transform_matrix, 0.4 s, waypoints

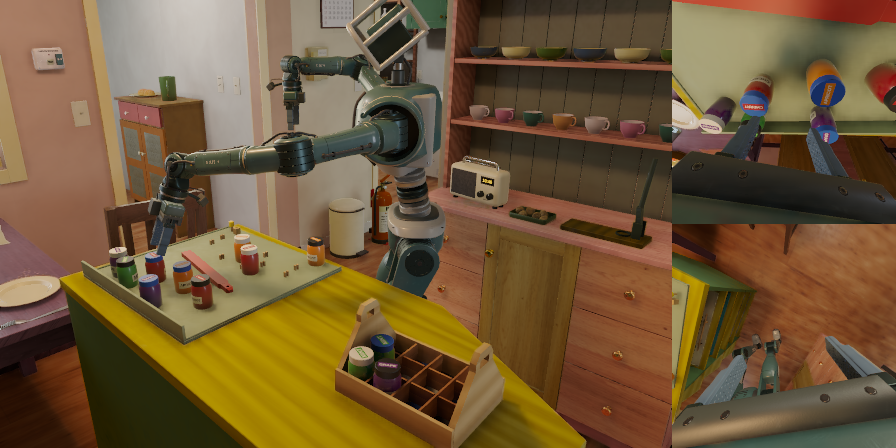R 399 -310 302, 0 0 -100, 0 -100 0, 110. L 620 435 124, 31 21 -93, -56 83 0, 66. Base. Camera 54 1612 624, 9 -93 -34, -100 -10 -1
right matrix: 1.000 0.000 0.001 0.399 0.000 -1.000 0.000 -0.310 0.001 0.000 -1.000 0.302; gripper: 0.110
left matrix: -0.766 -0.563 0.309 0.620 -0.523 0.827 0.208 0.435 -0.373 -0.002 -0.928 0.124; gripper: 0.066
base: 0.000 0.000 0.000

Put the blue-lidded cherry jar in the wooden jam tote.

right matrix: 1.000 0.000 0.001 0.399 0.000 -1.000 0.000 -0.310 0.001 0.000 -1.000 0.301
left matrix: -0.785 -0.531 0.319 0.654 -0.493 0.848 0.197 0.397 -0.375 -0.002 -0.927 0.108
